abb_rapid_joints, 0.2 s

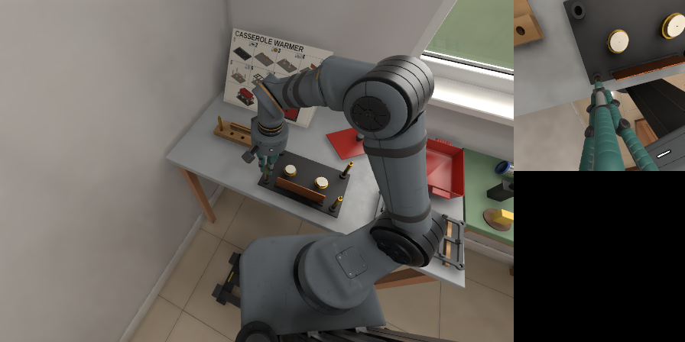R joints 69 -110 29 98 -16 62 26, 399 102 901, 0 0 -100, -3 -100 0, 12. Torso joints 698. Base. Head -4 58. Camera 9 164 1518, 53 -4 -85, -7 -100 0
MoveAbsJ [68.8,-110.1,29.0,98.4,-16.5,61.5,26.3], vmax, fine, tool0;
g_MoveTo 12.5;
Set_torso [698.5];
Set_base [0.0,0.0,0.0];
Set_head [-4.1,58.1];

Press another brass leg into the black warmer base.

MoveAbsJ [69.1,-110.2,29.7,98.7,-16.2,60.4,26.5], vmax, fine, tool0;
g_MoveTo 0.0;
